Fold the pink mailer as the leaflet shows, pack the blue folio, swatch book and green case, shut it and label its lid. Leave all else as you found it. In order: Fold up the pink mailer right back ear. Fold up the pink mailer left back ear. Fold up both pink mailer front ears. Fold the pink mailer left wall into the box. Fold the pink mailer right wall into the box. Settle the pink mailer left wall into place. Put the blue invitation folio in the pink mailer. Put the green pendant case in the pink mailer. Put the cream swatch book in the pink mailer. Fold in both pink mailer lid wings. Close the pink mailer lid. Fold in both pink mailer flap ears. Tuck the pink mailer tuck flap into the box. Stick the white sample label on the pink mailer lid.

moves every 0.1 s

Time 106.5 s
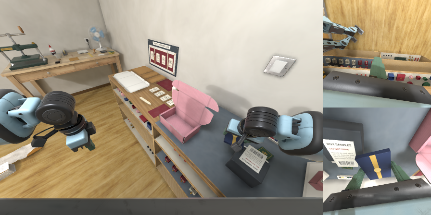C541 R585611320523590536415500553074e636562259 L429603302500600500450500587000e363544264 E500541

R451501488499517500500e465518551
R447502504499516500500e455508559
R446501513499515500500e450495558
R447501517500514501500e448485552
R449501521500509501500e451478544
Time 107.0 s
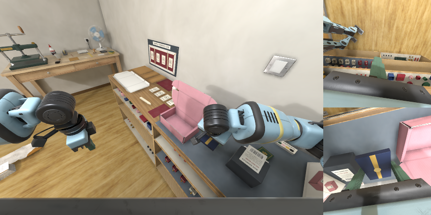C541 R555611319533591527437500577074e613563288 L429603302500600500450500587000e363544264 E500541

R453500526e453473535
R458499533e456471527
R463498539e459480521
R466499543e460493516
R471501545e463500513
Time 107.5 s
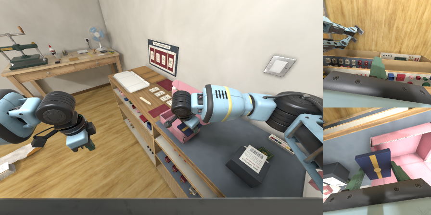C541 R534611338534591525439501579074e589553303 L429603302500600500450500587000e363544264 E500541

R486504544e474502507
R502514540e486507503
R510529529e495514500
R511547515e499526498
R509555506e499534496
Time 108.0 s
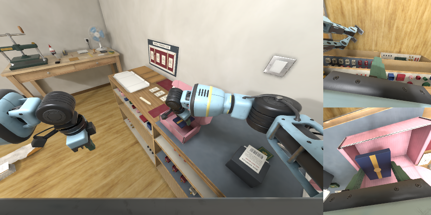C541 R532620355534591525439500579074e580558304 L429603302500600500450500587000e363544264 E500541

R505553502
R502539500
R501524499500500500510
R501510500
R500503500
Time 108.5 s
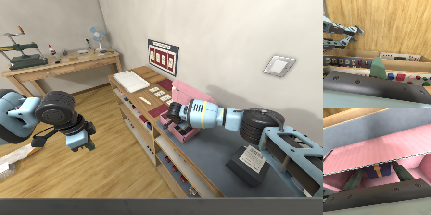C541 R534641356534591526439500579084e578569303 L429603302500600500450500587000e363544264 E500541

hold
hold
hold
R500477500
R501455499e509475504
R504445496
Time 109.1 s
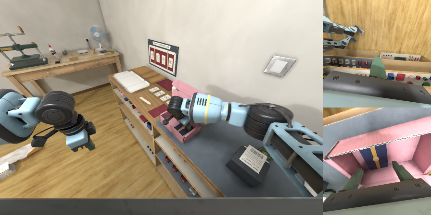C541 R534631356533591526439500579084e580564303 L429603302500600500450500587000e363544264 E500541

R510451490
R520461480
R530473472500498500496
R538484467500491500500e550487480
R540492467500482500496
